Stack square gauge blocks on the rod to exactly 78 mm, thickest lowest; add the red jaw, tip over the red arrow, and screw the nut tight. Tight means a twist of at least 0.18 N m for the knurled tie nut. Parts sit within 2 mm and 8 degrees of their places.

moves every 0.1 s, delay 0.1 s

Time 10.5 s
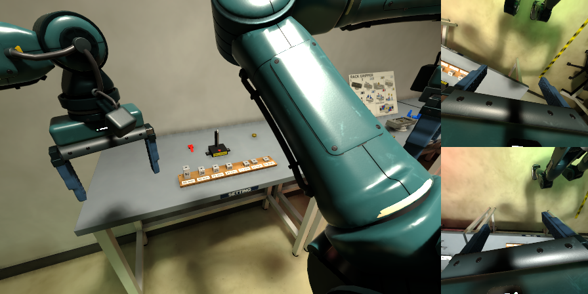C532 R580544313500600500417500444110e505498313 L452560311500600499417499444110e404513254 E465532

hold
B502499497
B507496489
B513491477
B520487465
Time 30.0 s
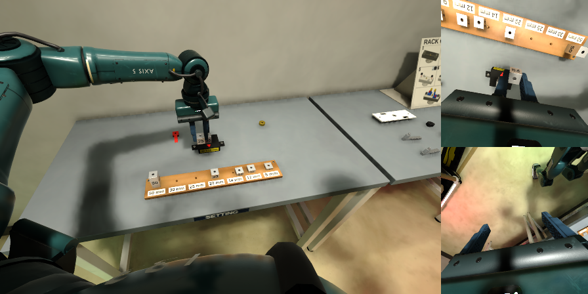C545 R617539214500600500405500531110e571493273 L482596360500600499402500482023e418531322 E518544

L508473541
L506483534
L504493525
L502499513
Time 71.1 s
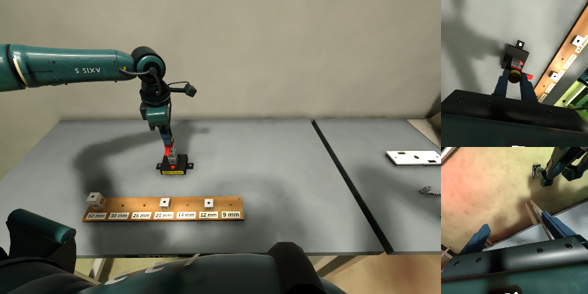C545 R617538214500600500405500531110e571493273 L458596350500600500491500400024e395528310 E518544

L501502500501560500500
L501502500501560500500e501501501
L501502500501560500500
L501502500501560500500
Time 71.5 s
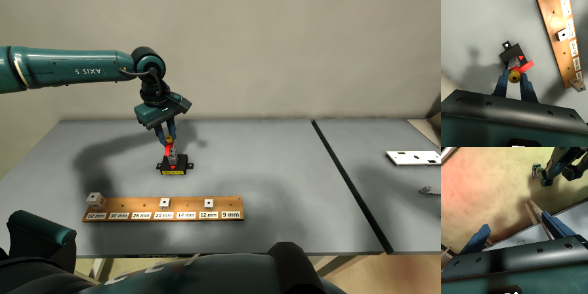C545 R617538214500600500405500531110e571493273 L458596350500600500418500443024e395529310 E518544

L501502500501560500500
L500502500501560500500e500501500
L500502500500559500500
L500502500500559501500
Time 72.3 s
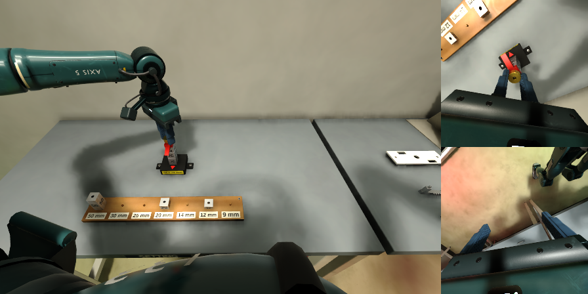C545 R617538214500600500405500531110e571493273 L458596350500600500431500572024e395530310 E518544

hold
L500502500500500500510
L500502500500500500508
hold
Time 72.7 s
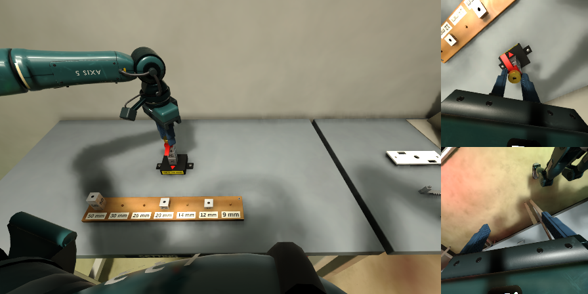C545 R617538214500600500405500531110e571493272 L458596350500600500431500572032e395530309 E518544

hold
L500500500500496500500
L500500500500475500500
L500500500500453500500
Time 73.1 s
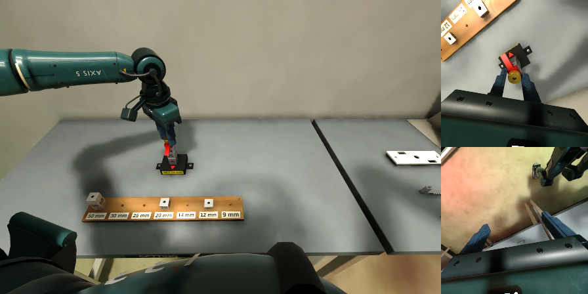C545 R617538214500600500405500531110e571493273 L458596350500600500421500561032e395530310 E518544

L500500500499443500500e500498500
L500500500499441499500
L500500500500440499500e501496500
L500500500500440500500
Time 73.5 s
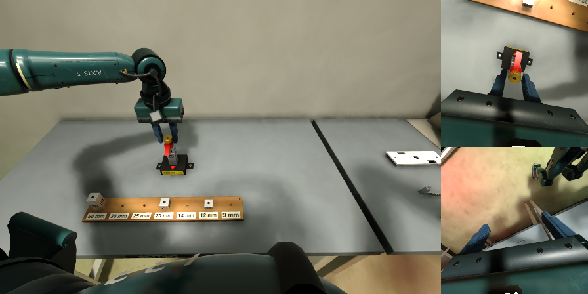C545 R617539214500600500405500531110e571493273 L458597350500600500402500479032e395529309 E518544

L500499500500441500500
L500500500500441499500
L500500500500440499500e501496500
L500499500499440499500
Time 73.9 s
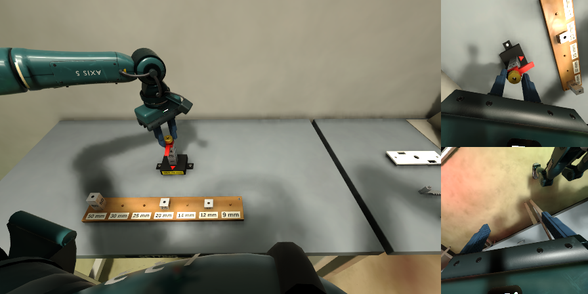C545 R617538214500600500405500531110e571493273 L458596350500600500454500411032e395529309 E518544

L500499500499441500500
L500500500500441500500
L500500500500440500500e501497500
L500500500500440499500
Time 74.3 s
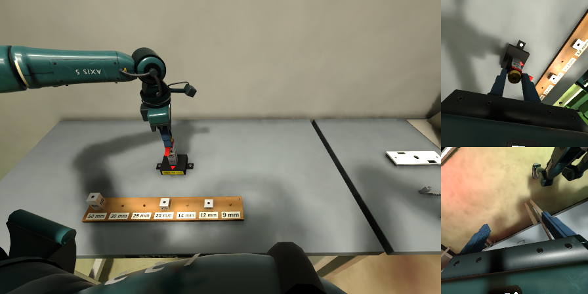C545 R617538214500600500405500531110e571493273 L458596350500600500550500413032e395528310 E518544

L500500500500441499500
L500500500499441500500
L500500500499440500500e502496501
L501500500500440500500
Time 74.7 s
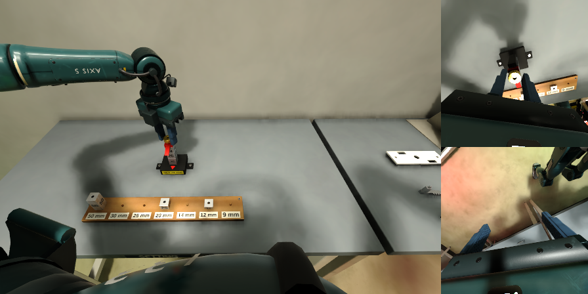C545 R617538214500600500405500531110e571493273 L458596350500600500596500473032e396527309 E518544

L501499500500441500500
L500500500500441499500e500497499
L500500500500440499500
L500499500499440500500
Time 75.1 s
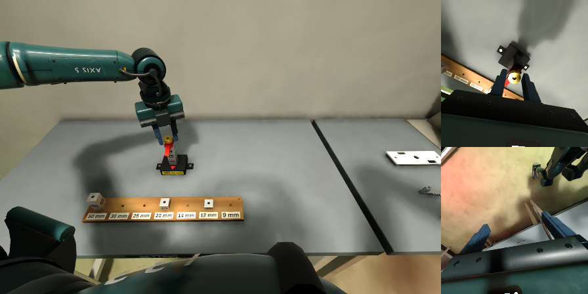C545 R617539214500600500405500531110e571493273 L458596350500600501582500558032e396526309 E518544

L500500500499441500500e501496500
L500500500500441500500
L500499500500440499500
L500500500499444499468
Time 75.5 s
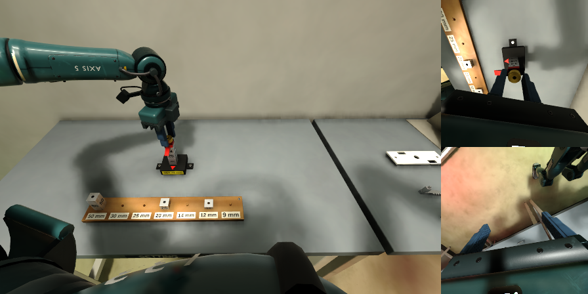C545 R617538214500600500405500531110e571493273 L458596350500600500497500600032e396525309 E518544

L500500500499465500500
L500500500
L500500500500498500500
L500500500500504500500
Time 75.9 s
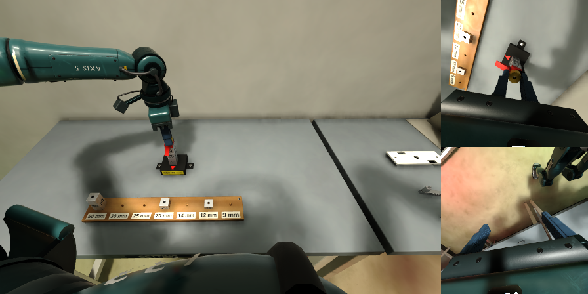C545 R617538214500600500405500531110e571493273 L458596350500600500476500597024e396525309 E518544

L500500500500525500500e499498499
L500500500501547500500
L500500500501557500500
L500500500501559500500e500501500
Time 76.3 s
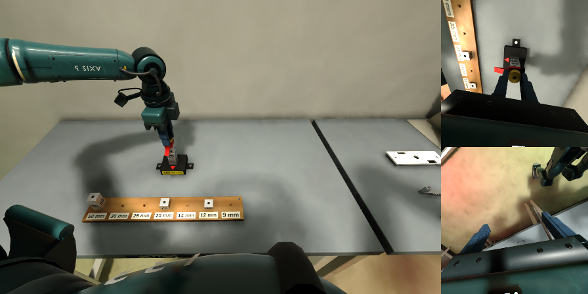C545 R617539214500600500405500531110e571493273 L458596350500600500533500595024e396525309 E518544

L500500500501560500500
L500500500501560500500
L500500500501560500500
L500500500501559500500e500500500
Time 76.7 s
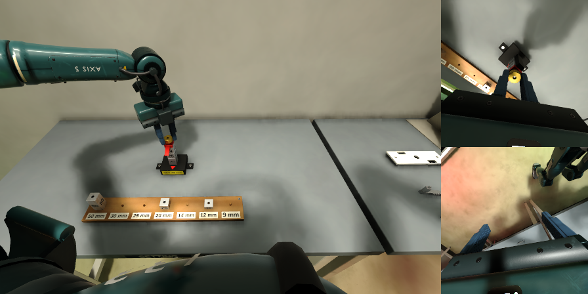C545 R617538214500600500405500531110e571493273 L458596350500600499594500534024e396526310 E518544

L500500501501559500500
L500500501501560500500
L500500501501560500500
L500500501501560500500
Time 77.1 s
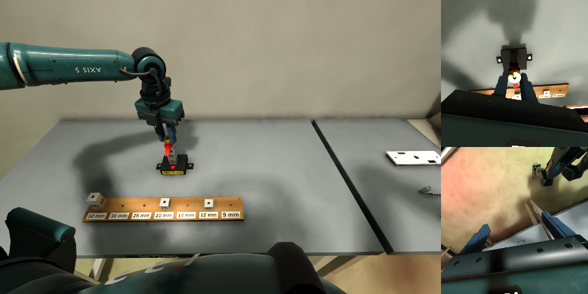C545 R617538214500600500405500531110e571493273 L458596350500600499580500440024e396527310 E518544

L501500500501560500500e500500500
L501500500501559500500
L501500500501559500500
L501500500501560500500
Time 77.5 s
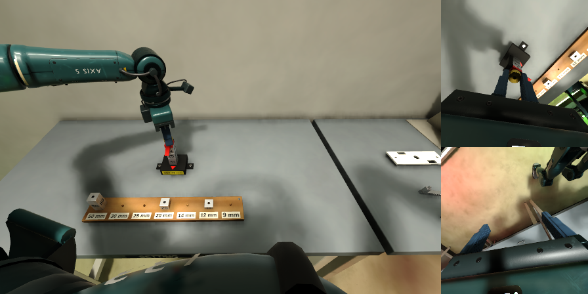C545 R617539214500600500405500531110e571493273 L458596350500600500515500401024e395528309 E518544

L501500500501560500500e500500500
L501500500501560500500
L501500500501560500500
L501500500501560500500
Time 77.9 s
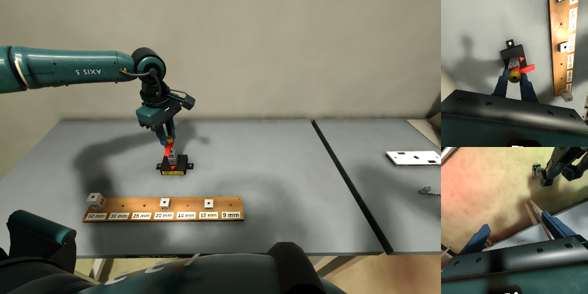C545 R617539214500600500405500531110e571493273 L458596350500600500425500434024e395529310 E518544

L501500500501559500500e500501500
L501500499500559500500
L500500499500560500500
L500500499500560500500e500500500
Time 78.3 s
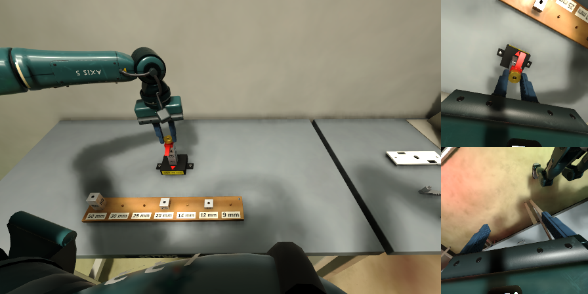C545 R617538214500600500405500531110e571493273 L458596350500600500400500505024e395530309 E518544

L500500499501560500500
L500500499501555500500
L500500499500535501500
L500500499500513501500
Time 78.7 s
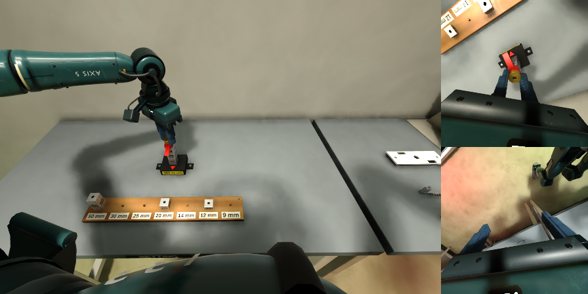C545 R617539214500600500405500531110e571493273 L458596350500600500429500571024e395530309 E518544

hold
hold
L500500500500500500510
L500500500500500500508
hold
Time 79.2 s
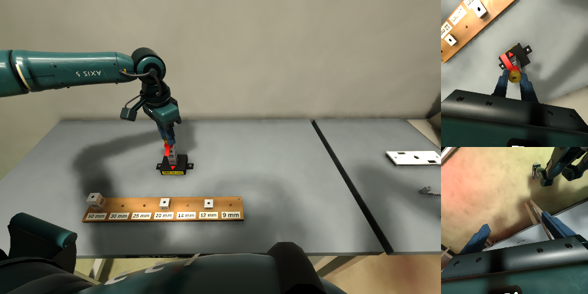C545 R617539214500600500405500531110e571493273 L458596350500600500431500573031e395530310 E518544

hold
L500500500500486500500
L500500500500463500500e501496500
L499500500500447500500
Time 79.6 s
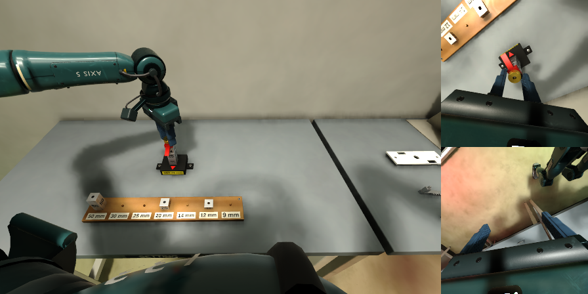C545 R617539214500600500405500531110e571493273 L458596350500600500415500553032e395530310 E518544

L500500500499441500500
L500500500499440499500
L500500500500440499500e501496500
L500500499500441500500
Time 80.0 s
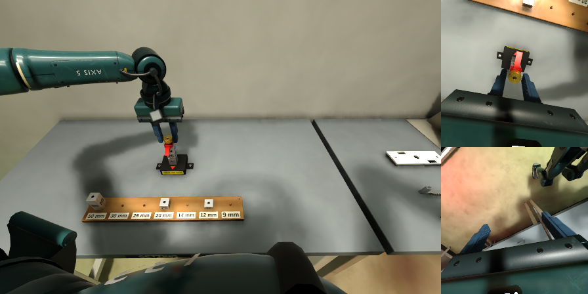C545 R617538214500600500405500531110e571493273 L458596350500600500402500479032e395529309 E518544

L500500500500441500500
L500501500499440499500
L500500500500440499500
L500500500500441500500e501496500
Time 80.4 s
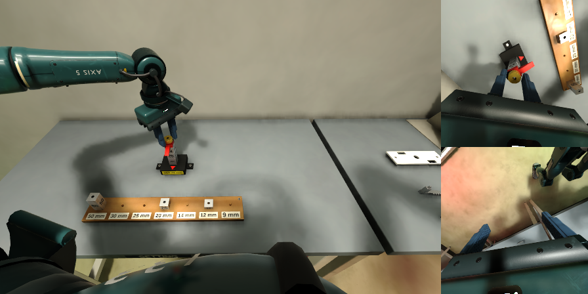C545 R617538214500600500405500531110e571493273 L458596350500600500454500411032e395529309 E518544

L500500500500441500500
L500500501500440499500
L500500500499440499500
L500500500499440499500e501496500
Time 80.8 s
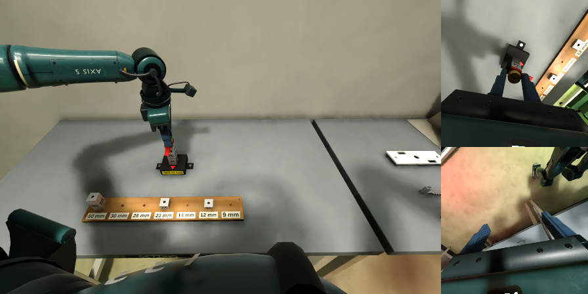C545 R617538214500600500405500531110e571493273 L458596350500600500540500408032e395528309 E518544

L500500500500441500500
L500499500500441500500
L500500499499440500500
L500500500499440499500e501496500
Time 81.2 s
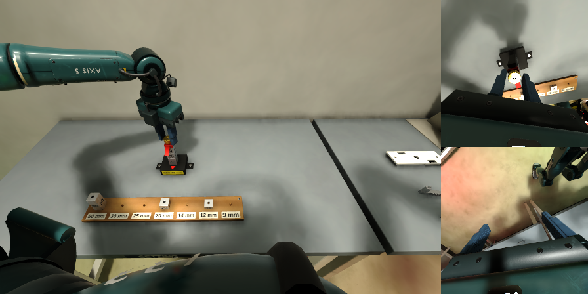C545 R617538214500600500405500531110e571493273 L458596350500600500596500473032e395527309 E518544

L500500500500441500500
L500500500500441500500
L500500500499440500500
L500500500499440499500e501497500
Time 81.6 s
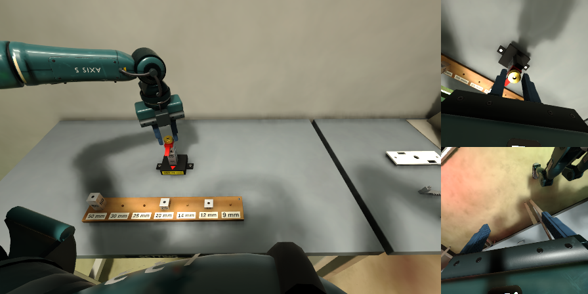C545 R617539214500600500405500531110e571493273 L458596350500600500575500566032e396526310 E518544

L500500500500441500500
L500500500500441500500
L500500500500440500500e501496500
L500500500500453499468
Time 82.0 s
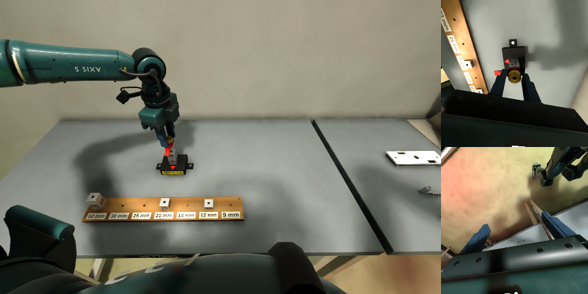C545 R617539214500600500405500531110e571493273 L458596350500600500507500600032e396525309 E518544

L501500500500477499500
L500500500
hold
L500500500499514500500
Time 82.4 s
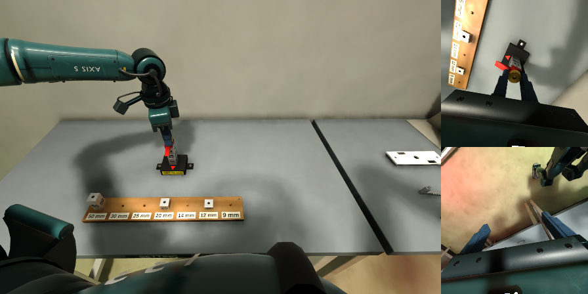C545 R617539214500600500405500531110e571493273 L458596350500600501476499597024e396525309 E518544

L500500500500537501500
L500500500500554501500
L500500500500559500500e500501500
L500500500501559500500
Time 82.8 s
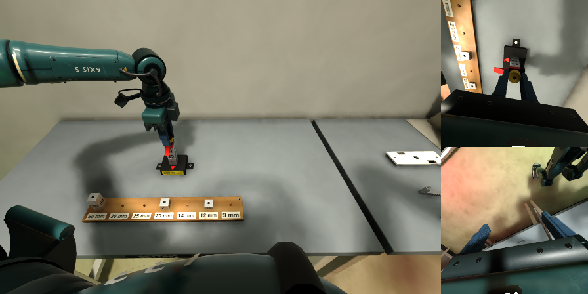C545 R617539214500600500405500531110e571493273 L458596350500600500533500594024e396526310 E518544

L500500500501559500500
L500500500501560500500
L500500500501560500500e500500500
L500500500501560500500
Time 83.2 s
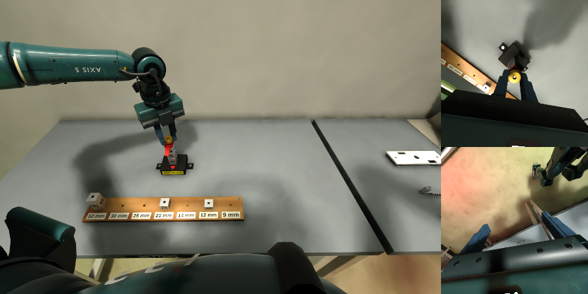C545 R617538214500600500405500531110e571493273 L458596350500600499594500534024e396526310 E518544

L500500500501560500500
L500500500501560500500
L500500500501559500500e500501500
L500500500501559500500
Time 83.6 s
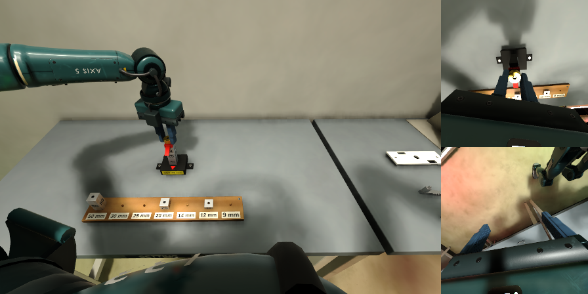C545 R617538214500600500405500531110e571493273 L458596350500600500586500449024e395527309 E518544

L501500500501560500500
L501500500501560500500e500500500
L501500500501560500500
L501500500501560501500
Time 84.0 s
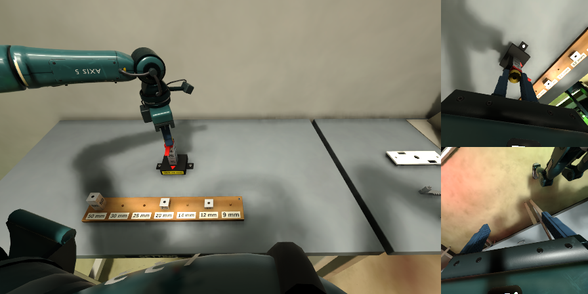C545 R617538214500600500405500531110e571493273 L458596350500600500515500401024e395528309 E518544

L501500500501559501500
L501500500501559500500e500501500
L501501500500560500500
L501501500501560500500
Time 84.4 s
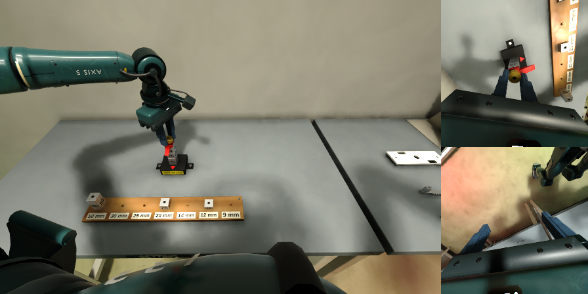C545 R617538214500600500405500531110e571493273 L458596350500600500425500434024e395529310 E518544

L500501500501560500500
L500501500500560500500e500500500
L500501499500559500500
L500501499500559500500
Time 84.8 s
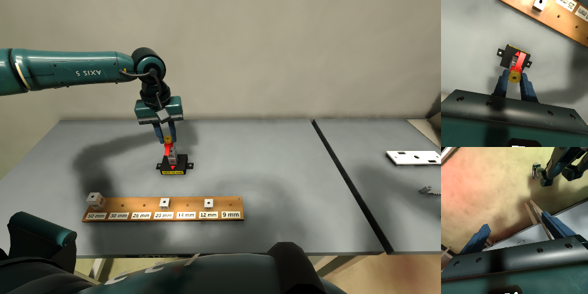C545 R617538214500600500405500531110e571493273 L458596350500600500400500505024e395529310 E518544

L500501499500560501500
L500501500500547501500e500499500
L500501500500523500500
hold
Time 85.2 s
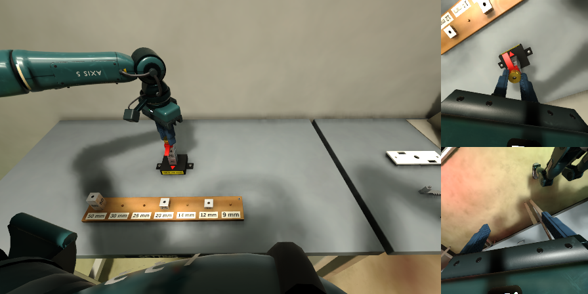C545 R617538214500600500405500531110e571493273 L458596350500600500430500571024e395530310 E518544

hold
L500500500500500500510
L500500500500500500508
hold
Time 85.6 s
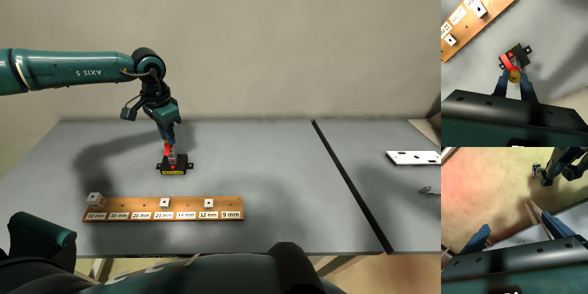C545 R617538214500600500405500531110e571493273 L458596350500600500431500572031e395530310 E518544

hold
L500500500500496500500
L500500500500475500500
L500500500500453500500
